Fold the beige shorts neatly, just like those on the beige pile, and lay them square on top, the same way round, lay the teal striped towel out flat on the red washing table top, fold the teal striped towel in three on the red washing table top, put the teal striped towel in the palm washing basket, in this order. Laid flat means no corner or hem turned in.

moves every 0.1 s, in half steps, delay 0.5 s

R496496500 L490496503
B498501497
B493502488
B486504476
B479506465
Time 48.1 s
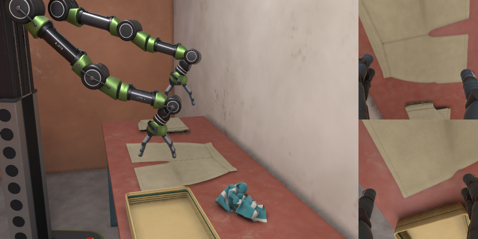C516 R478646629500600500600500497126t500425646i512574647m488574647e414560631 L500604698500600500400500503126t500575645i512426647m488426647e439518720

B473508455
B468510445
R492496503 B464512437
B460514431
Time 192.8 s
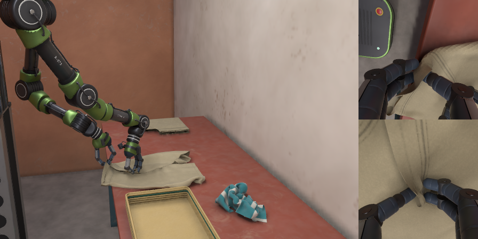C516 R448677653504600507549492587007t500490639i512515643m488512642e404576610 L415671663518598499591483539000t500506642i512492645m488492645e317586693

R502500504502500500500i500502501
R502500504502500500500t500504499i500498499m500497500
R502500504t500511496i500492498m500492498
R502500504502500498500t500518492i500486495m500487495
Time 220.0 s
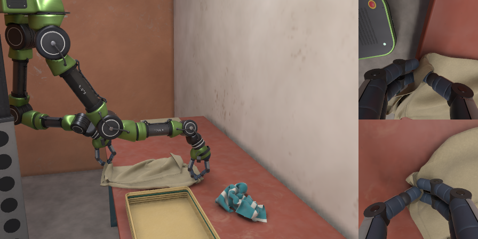C516 R522674634491600500401491504000t500496642i512506644m488507644e429605602 L415671663519598499590483539000t500505642i512492645m488492645e306614682

R488462501
R488466501500500498500
R490470501500500498500
R492476501
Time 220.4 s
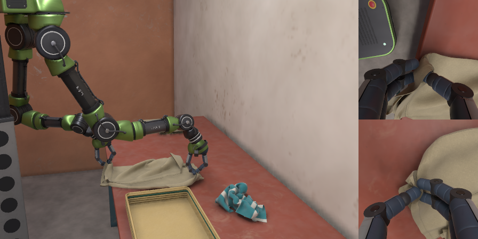C516 R520667634493600500400493504000t500496642i512506644m488507644e426607601 L415671663519598499590483539000t500505642i512492645m488492645e306614682

R494484501500500498500
hold
hold
hold
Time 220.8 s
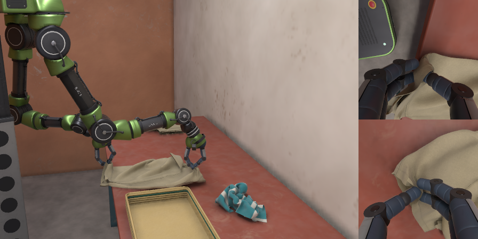C516 R518661634495600500400495504000t500496642i512506644m488507644e424608600 L415671663519598499590483539000t500505642i512492645m488492645e306614682

hold
hold
hold
hold
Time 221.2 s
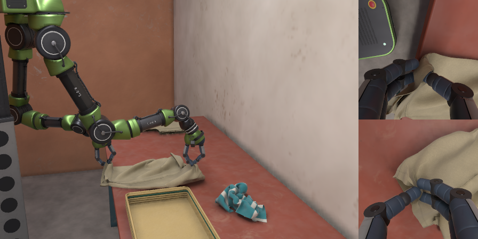C516 R517658634496600500400496504000t500496642i512506644m488507644e423608600 L415671663519598499590483539000t500505642i512492645m488492645e306614682

R502502500
R506508499
R510514499500500498500
R512520499
R516522496500500496500
R518524496
R518526496502500496500
R518528496501500494500
R515530494499502492500
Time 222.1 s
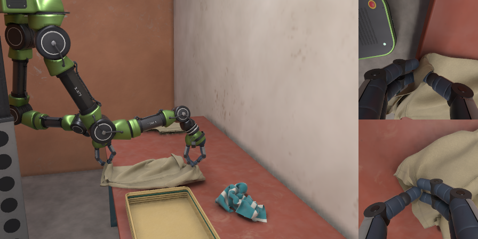C516 R519659634497600500400497504000t500496642i512506644m488507644e424608600 L415671663519598499590483539000t500505642i512492645m488492645e306614682

R515530494499504490500
R515530492499506490500
R513528492501504490500
R513526492501504490500
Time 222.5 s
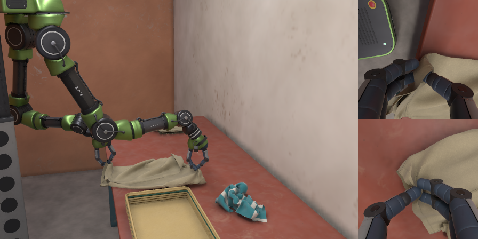C516 R522664634498600500400498504000t500496642i512506644m488507644e426607601 L415671663519598499590483539000t500505642i512492645m488492645e306614682

R511524495499504490500
R507520495499504492500
R506516495499502494500
R504508498500502496500t500508496i500493497m500492497
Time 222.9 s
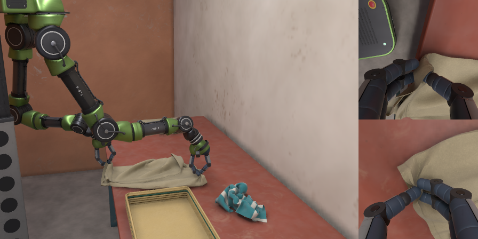C516 R526671633504600499400504506000t500496642i512506644m488507644e427606601 L415671663519598499590483539000t500505642i512492645m488492645e306614682

R504502498t500497501i500502500m500501500
Rt500486504i500511502m500510502
R502496500t500487504i500509502m500508502
R502496500t500482503i500515502m500514501
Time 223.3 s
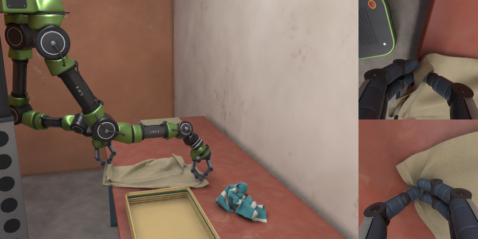C516 R528675632508600499401508508000t500496642i512506644m488507644e427606601 L415671663519598499590483539000t500505642i512492645m488492645e306614682

Rt500493501i500505501m500506501
R500496500t500491500i500509500m500510500
R500494502t500497500i500503500m500503500
R498486502t500492500i500509500m500508500
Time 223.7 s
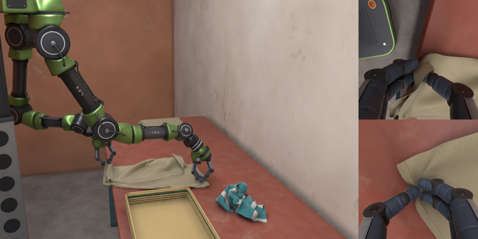C516 R529676631510600499401510509000t500493643i512509645m488510645e427606601 L415671663519598499590483539000t500505642i512492645m488492645e306614682

R498478502500502500500t500497500i500504500m500503500
R496468502500502502500t500492500i500508500m500508500
R496462502500504504500t500497500i500503500m500503500
R496456504t500494500i500506500m500506500
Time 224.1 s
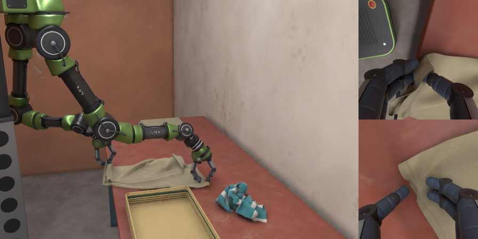C516 R529676631510599499401510509028t500477646i512521647m488522647e428606601 L415671663519598499590483539000t500505642i512492645m488492645e306614682

R496456504500504504500
R496460502
R496468502t500499500
R496480500
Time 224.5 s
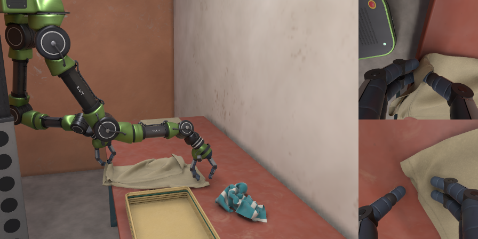C516 R529672632509600499401509510041t500470646i512528647m488528647e428606601 L415671663519598499590483539000t500505642i512492645m488492645e306614682

hold
hold
hold
R491494511500506502500
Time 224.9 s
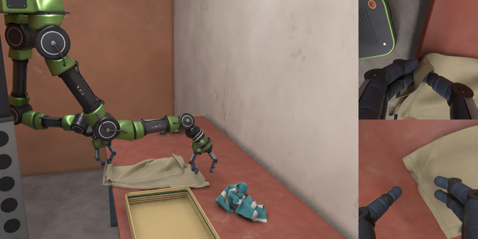C516 R529665633508600499401508512049t500466646i512532647m488532647e428606602 L415671663519598499590483539000t500505642i512492645m488492645e306614682

R485490524500514502500
R476486539502520504500
R471484546502524504500
R464482552500526504500
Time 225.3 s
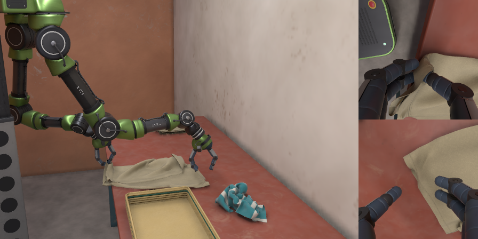C516 R529663633507600499401507512050t500466646i512533647m488533647e428606602 L415671663519598499590483539000t500505642i512492645m488492645e306614682

R460482559500530504500
R457484563501532506500
R453486566503536506500
R449490568503538506500
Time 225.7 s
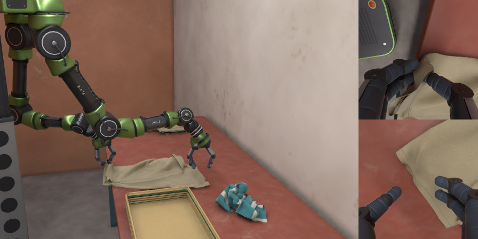C516 R525661638505600499403505523050t500466646i512533647m488533647e428605604 L415671663519598499590483539000t500505642i512492645m488492645e306614682

R448492570502540504500
R444496571500540502500
R441498569500540502500
R443498567500540502500
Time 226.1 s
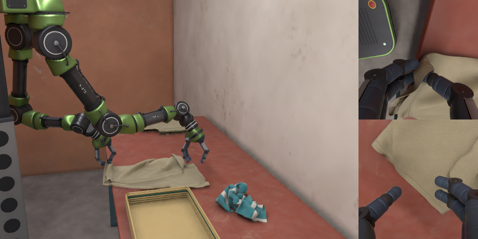C516 R519659648502600499408502539050t500466646i512533647m488533647e428604609 L415671663519598499590483539000t500505642i512492645m488492645e306614682

R443498563500538502500
R444498561500536500500
R446498556500534500500
R452498552500532500500
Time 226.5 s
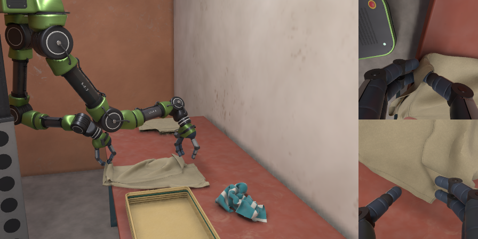C516 R510658661501600500420500560050t500466646i512533647m488533647e428602616 L415671663519598499590483539000t500505642i512492645m488492645e306614682

R455498545500530502500
R460498539500524502500
R467498530500520502500
R480498518500512500500
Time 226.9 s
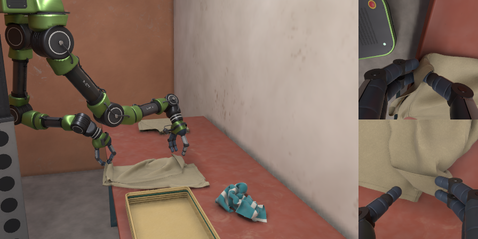C516 R498658673501600500439500579050t500466646i512533647m488533647e427598625 L415671663519598499590483539000t500505642i512492645m488492645e306614682

R491498507500506500500
hold
hold
hold
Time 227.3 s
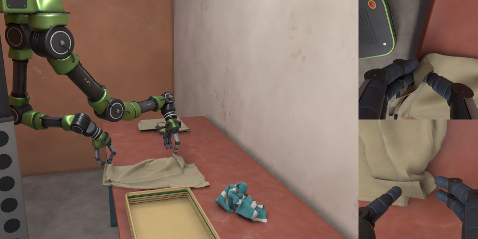C516 R492658680500600500452500587050t500466646i512533647m488533647e427595630 L415671663519598499590483539000t500505642i512492645m488492645e306614682

R502500496500486500500t500498500i500502500m500502500
R507500493500470500500t500496500i500504500m500504500
R509502493500460500500m500504500
R511502493500458500500t500497500i500503500m500504500
R511502493500458500500t500497500i500503500m500504500
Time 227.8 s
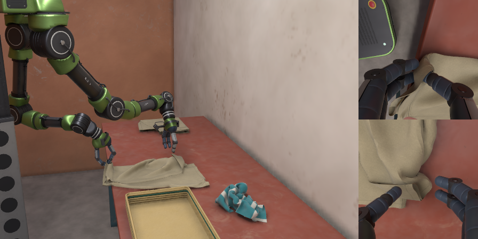C516 R490658682500600500455500589050t500466646i512533647m488533647e427594632 L415671663519598499590483539000t500505642i512492645m488492645e306614682

R511502491500458500500t500496500i500504500m500504500
R511502493502458498500t500496500i500504500m500504500
R509502491500458498500t500496500i500504500m500503500
R509502493500458500500t500496500i500504500m500504500
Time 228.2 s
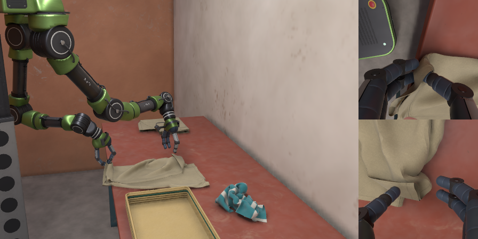C516 R491658682500600500443500582055t500463646i512536647m488535647e426596630 L415671663519598499590483539000t500505642i512492645m488492645e306614682

R509502493500458500500
R511504493502458500500m500502500
R511502493502458498500
R511502491500458500500
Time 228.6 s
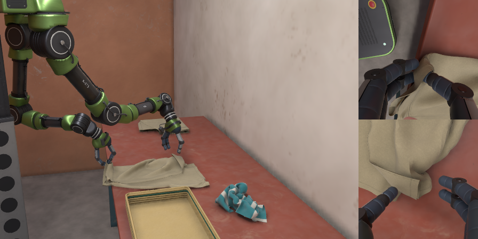C516 R494659680500600500423500564063t500459646i512539647m488539647e424599626 L415671663519598499590483539000t500505642i512492645m488492645e306614682

R509502493500462500500
R506508495500474500500
R502516498
R500524498502496500500
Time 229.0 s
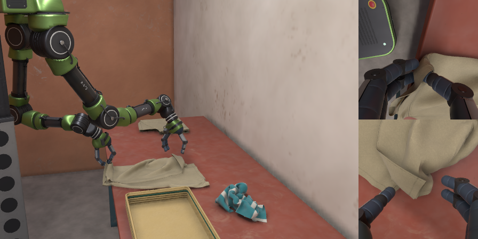C516 R496660679500600500408500539070t500456646i512543647m488543647e422602621 L415671663519598499590483539000t500505642i512492645m488492645e306614682

R498528498
R498530498
R498530498
R498528498
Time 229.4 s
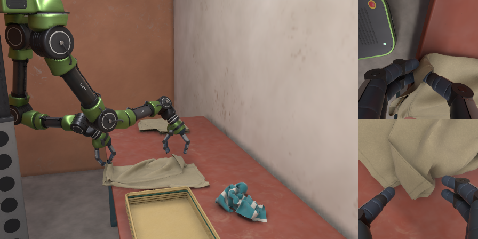C516 R498661678500600499402500520070t500456646i512543647m488543647e421603619 L415671663519598499590483539000t500505642i512492645m488492645e306614682

R498522500
R500514500
hold
hold
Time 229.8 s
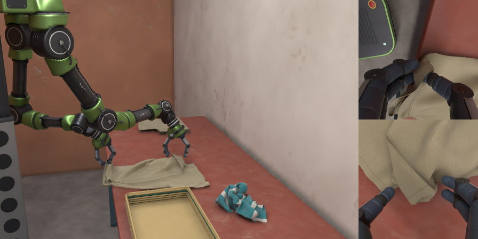C516 R498666678499600500402499518070t500456646i512543647m488543647e421603619 L415671663519598499590483539000t500505642i512492645m488492645e306614682

R498498498
hold
Rt500503500i500498500m500498500
Rt500505500i500496500m500496500
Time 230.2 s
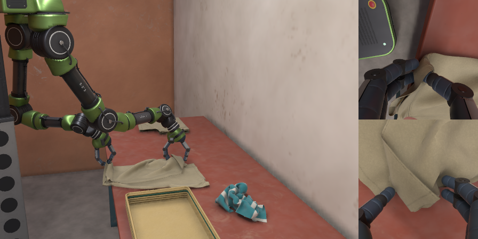C516 R498670678499600500402499518070t500456646i512543647m488543647e421603619 L415671663519598499590483539000t500505642i512492645m488492645e306614682

Rt500503500i500498500m500498500
Rt500506500i500495500m500495500
Rt500502500i500497500m500497500
Rt500507499i500495499m500495499
Rt500514497i500489498m500489498
Rt500522495i500483497m500483497
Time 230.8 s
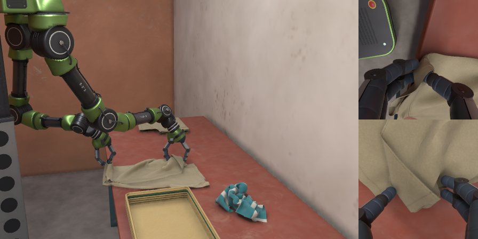C516 R498670678500600500402499518065t500459646i512541647m488541647e421603619 L415671663519598499590483539000t500505642i512492645m488492645e306614682

Rt500521494i500482497m500482497
Rt500514497
Rt500505500i500494500m500494500
Rt500497502i500500501m500500501
Rt500489504i500507502m500507502
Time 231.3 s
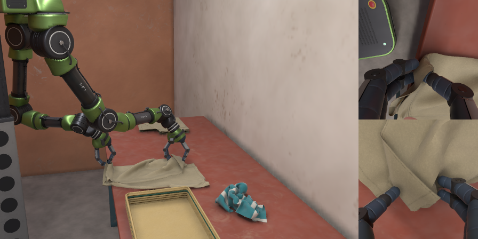C516 R498670678500600500402499518046t500469644i512533645m488533646e421603619 L415671663519598499590483539000t500505642i512492645m488492645e306614682

Rt500485504i500510502m500510502
Rt500487503i500509502m500509502
hold
hold
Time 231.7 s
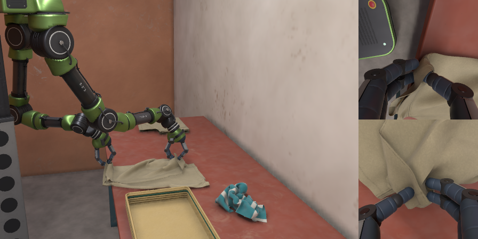C516 R498670678500600500402499518016t500486640i512519643m488519643e421603619 L415671663519598499590483539000t500505642i512492645m488492645e306614682

hold
Rt500502500i500498500m500498500
R498500498t500506499i500495499m500495499
Rt500514497i500489498m500489498
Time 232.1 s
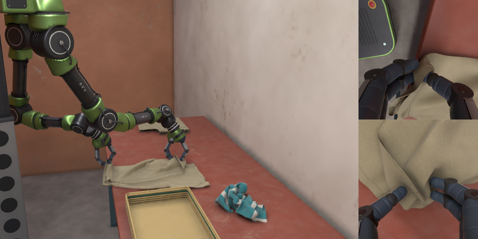C516 R498670678500600500402500518039t500471645i512528646m488528646e421603619 L415671663519598499590483539000t500505642i512492645m488492645e306614682

Rt500518494i500486496m500486496
Rt500517494i500486496m500486496
Rt500510497i500491498m500491498
Rt500503501i500496500m500496500
Rt500498502i500499501m500499501
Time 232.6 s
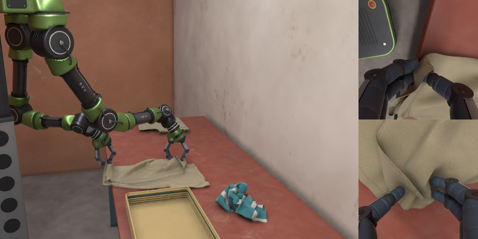C516 R498671678500600500402499518033t500475644i512525646m488525646e421603619 L415671663519598499590483539000t500505642i512492645m488492645e306614682

Rt500500502i500498501m500498501
hold
Rt500503500i500496500m500496500
Rt500510496i500491497m500491497
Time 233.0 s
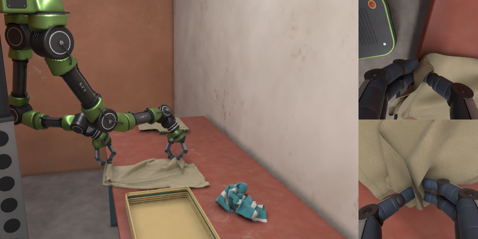C516 R498671678500600500402499518008t500489641i512514644m488513644e421603619 L415671663519598499590483539000t500505642i512492645m488492645e306614682

Rt500512495i500489496m500489496
Rt500514494i500488496m500488496
hold
Rt500514494i500488496m500488496
Rt500514493i500488495m500487495
Rt500515493i500487495
Rm500486494
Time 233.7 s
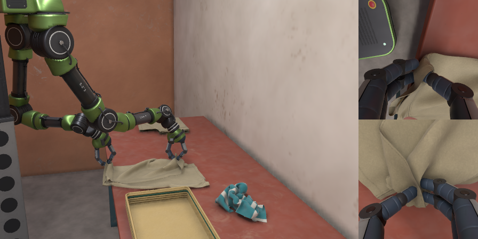C516 R498671678500600500402499518002t500491642i512510644m488510644e421603619 L415671663519598499590483539000t500505642i512492645m488492645e306614682

R500500500
Ri500487494
Rt500516492
hold
R498498498
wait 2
R500494498
R504488498
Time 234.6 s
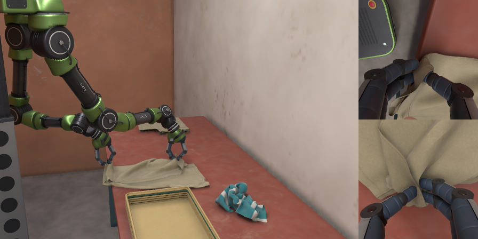C516 R498671678500600500402499518001t500491642i512509645m488510645e421603620 L415671663519598499590483539000t500505642i512492645m488492645e306614682

R507480495
R509474495
R509472495
R510470497
R512468497
R512468497
R511470495
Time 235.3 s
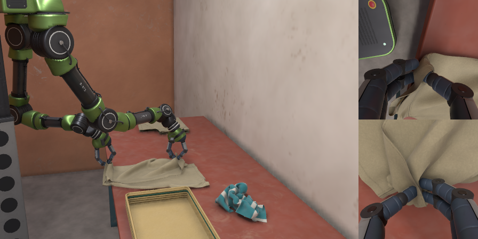C516 R499669678500600500402500518001t500491642i512509645m488510645e422603619 L415671663519598499590483539000t500505642i512492645m488492645e306614682

R509472495
R510476497
R506480497
hold
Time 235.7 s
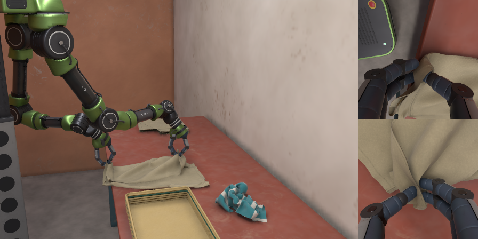C516 R501664677500600500402500518001t500491642i512509645m488510645e422603619 L415671663519598499590483539000t500505642i512492645m488492645e306614682

R500492498
hold
hold
hold
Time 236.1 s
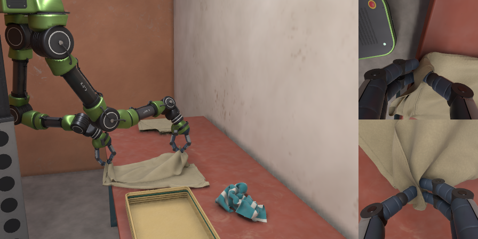C516 R503659677500600500402500518001t500491642i512509645m488510645e424602619 L415671663519598499590483539000t500505642i512492645m488492645e306614682

hold
hold
R505496489t500511495i500491496m500490496
R510494481500502498500t500507498i500494498m500493498
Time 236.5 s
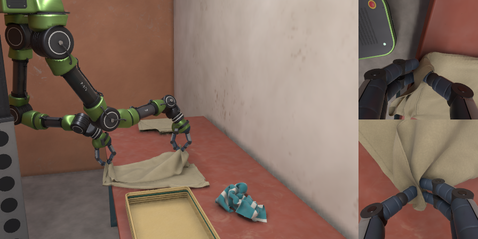C516 R503658677500600500402499518001t500491642i512509645m488510645e424602619 L415671663519598499590483539000t500505642i512492645m488492645e306614682

R517494470500504500500t500504499i500496499m500495499
R518494466500506500500t500502500i500498500m500497500
R524494459500506500500t500501500
R525496455500506500500t500501500i500498499m500498499
R529496452500506500500t500500501i500498499m500499499
R531496450500508500500m500499500
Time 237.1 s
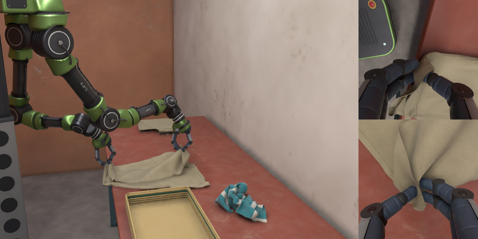C516 R505657674500600500402500519002t500491643i512510646m488510645e424602618 L415671663519598499590483539000t500505642i512492645m488492645e306614682

R531498450498508498500i500498499
R531500450498506498500
R531504452500506500500i500499500
R529508456500504500500
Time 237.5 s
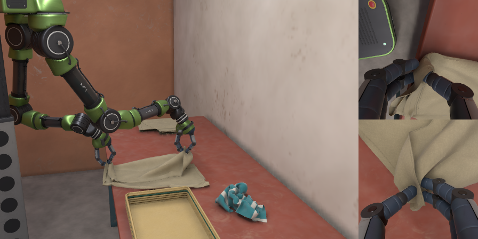C516 R510657666500600500403499523004t500490644i512511646m488510645e426603616 L415671663519598499590483539000t500505642i512492645m488492645e306614682

R528510459500504500500
R524512463t500501501i500499501m500499501
R521512469500504500500t500503501i500497501m500497501
R515510476
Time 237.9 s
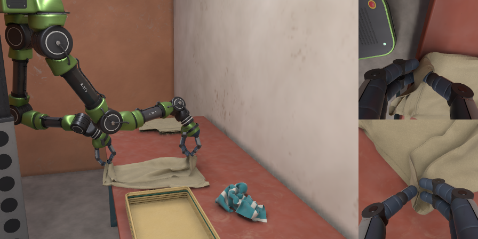C516 R515657659500600500404500527002t500490644i512510646m488509646e427603614 L415671663519598499590483539000t500505642i512492645m488492645e306614682

R508506485t500504500i500495500m500496500
Rt500502499i500498499m500498499
R500498498t500502499i500498499m500498499
Rt500502499m500498499
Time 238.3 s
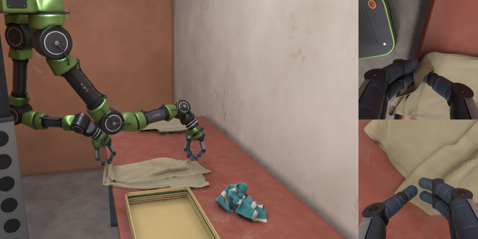C516 R521659651499600500404499529001t500491645i512509646m488508647e430602611 L415671663519598499590483539000t500505642i512492645m488492645e306614682

Ri500499500
Rt500501500m500499500
R500496504t500498500i500501500m500502500
R505496506t500493500i500506500m500506500
R507494509500498500500t500492500i500508500m500508500
R509494509t500493501
